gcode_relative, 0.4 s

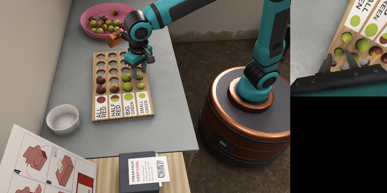R 723 209 47, 0 0 -100, 70 72 0, 42. Camera 703 902 721, -1 -64 -77, -100 1 0

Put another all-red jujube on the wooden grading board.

G91 G1 X19.0 Y-82.3 Z25.2 A-0.1 B-0.3 C5.7 S42.4
